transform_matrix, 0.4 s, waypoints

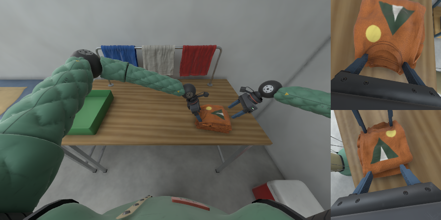R 612 -423 99, 8 49 -87, 99 -16 0, 76. L 639 -237 45, -8 -49 -87, -99 16 0, 96. Base. Head 0 46. Camera 142 -6 609, 69 0 -72, 0 -100 0
right matrix: 0.136 0.987 0.081 0.612 0.858 -0.158 0.489 -0.423 0.495 0.004 -0.869 0.099; gripper: 0.076
left matrix: -0.138 -0.987 -0.078 0.639 -0.856 0.159 -0.491 -0.237 0.497 -0.001 -0.867 0.045; gripper: 0.096
base: 0.000 0.000 0.000
head: 0.000 0.803

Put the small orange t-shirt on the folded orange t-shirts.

right matrix: 0.135 0.987 0.082 0.615 0.858 -0.158 0.489 -0.422 0.496 0.004 -0.868 0.115
left matrix: -0.138 -0.987 -0.077 0.639 -0.856 0.158 -0.491 -0.237 0.497 -0.002 -0.868 0.044
